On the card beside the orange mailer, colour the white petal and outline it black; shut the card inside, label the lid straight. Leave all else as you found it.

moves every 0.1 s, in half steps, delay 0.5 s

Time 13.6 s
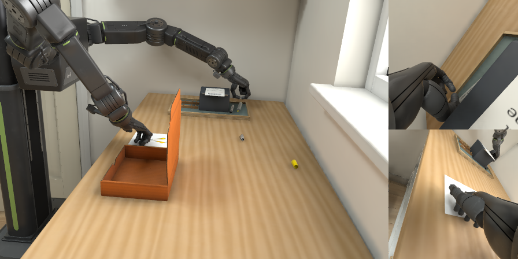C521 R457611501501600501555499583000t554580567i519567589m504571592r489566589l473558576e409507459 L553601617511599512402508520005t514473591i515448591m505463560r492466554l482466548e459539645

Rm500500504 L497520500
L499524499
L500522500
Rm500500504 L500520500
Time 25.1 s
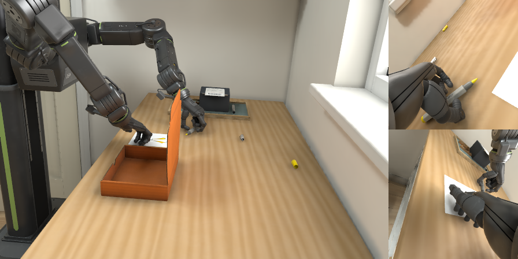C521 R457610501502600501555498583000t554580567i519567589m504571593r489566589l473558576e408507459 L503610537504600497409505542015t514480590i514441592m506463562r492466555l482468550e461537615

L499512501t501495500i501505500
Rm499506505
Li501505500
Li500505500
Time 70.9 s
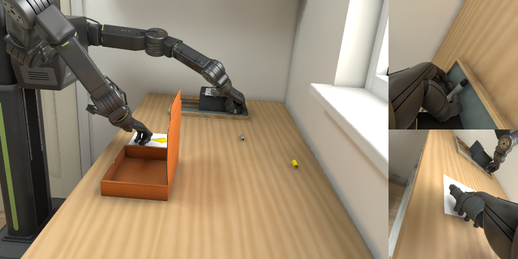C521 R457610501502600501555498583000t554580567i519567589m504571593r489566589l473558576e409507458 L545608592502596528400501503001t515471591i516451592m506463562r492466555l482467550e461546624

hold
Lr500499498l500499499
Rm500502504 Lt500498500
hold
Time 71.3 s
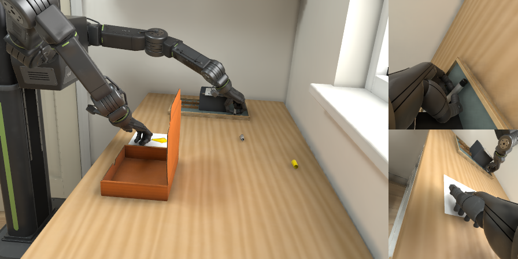C521 R457610501502600501555498583000t554580567i519567589m504571593r489566589l473558576e409507458 L545609592502596528400501503001t515471589i515452591m506463559r492467553l482467548e461546624

L499498501
L500494500
L501488499
L501484499
Rm501502504 L501482499
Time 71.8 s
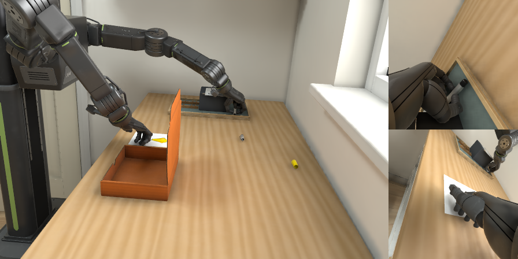C521 R457610501502600501555498583000t554580567i519567589m504571593r489566589l473558576e409507458 L545608592502596528400501503001t515472590i515452592m506463557r492466551l482466546e461546624

L501478499
L503476497
L504472496
L503474497
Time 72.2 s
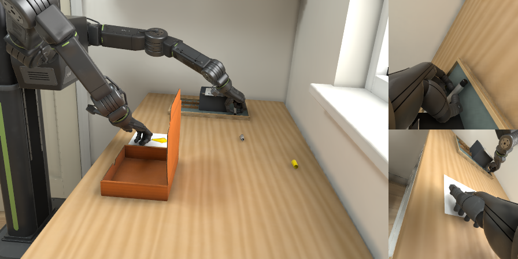C521 R457610501502600501555498583000t554580567i519567589m504571593r489566589l473558576e409507458 L545607591502596528400501503001t514471590i515452592m506463557r492466551l482466546e461546624

L500482497
Li501503499m500500501
hold
hold
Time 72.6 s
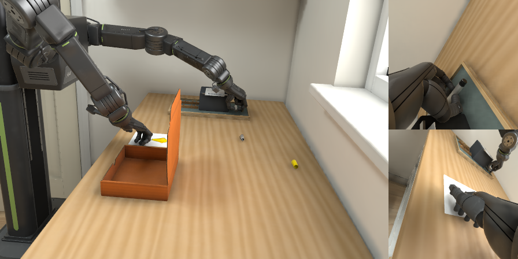C521 R457610501502600501555498583000t554580567i519567589m504571593r489566589l473558576e409507458 L546603591502596528400501503001t514471590i515452592m506463557r492466551l482466546e462544623

L497490476
L494480449
L485478417501504496500e495490439
Rm500502505 L473482398504508493500
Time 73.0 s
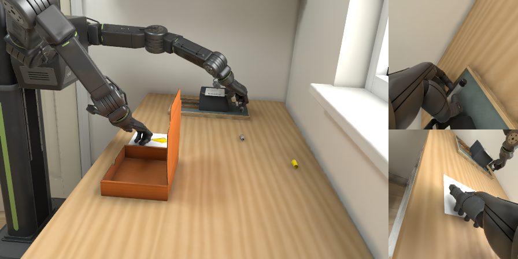C521 R457610501502600501555498583000t554580567i519567589m504571593r489566589l473558576e409507458 L546601590502596528400501503001t514471590i516452592m506463557r492466551l482466546e462543623

Re510502504 L459488389504512490500e493502448
Re511504502 L448496390504512490500e493518462
L432506399502512491500e495532482
L419514410502510491500e496536489
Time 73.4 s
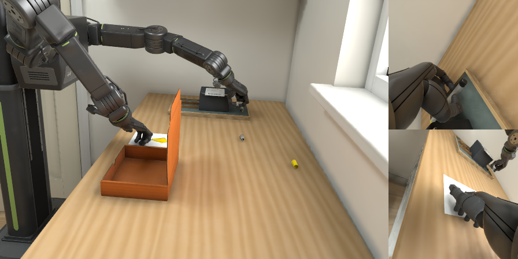C521 R457610501502600501556498583000t554580567i519567589m504571593r489566589l473558576e409507458 L546599585502596528400501503001t514471590i516452592m506463558r492466551l482466546e461542616

L409520422501508493500t501497499i500503498m500500499e497532497
Rm500501504 L402522429501506493500t501496499i500504498l500500499
L400526435501506496500m500500498r500499499
L406528441501506496500t501495498l500500498e494510476
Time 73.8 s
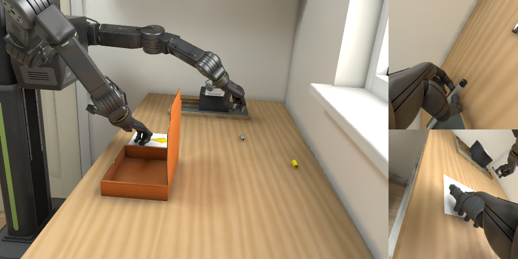C521 R457610501502600501555498583000t554580567i519567589m504571594r489566589l473558576e409506458 L539597565510595530401507510001t514471590i516452592m506463558r492466551l482466546e460544609

Rm501502503 L429538456i501505497m500500498r500499498e493512475
L456544474
L478542489i501506497m500499498r499499498l500499499
L491532498t500497498i501504498e494528495
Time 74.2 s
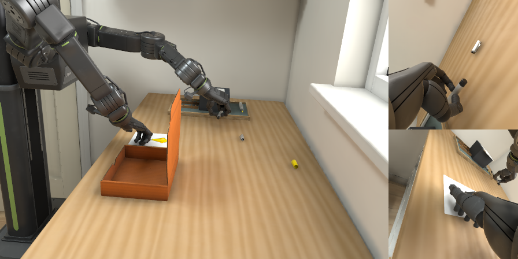C521 R457610501502600501555498583000t554580567i519567589m504571594r489566589l473558576e409507458 L522600550516594530402512515001t515471590i515452592m506463557r492466550l482466546e459549608

L499518501t500499500i500501500m500500501r500500501l501500500
Lt500501500i500499500l500501501
Rm500501504 L499502501i500498500
Lt500502500i500498500
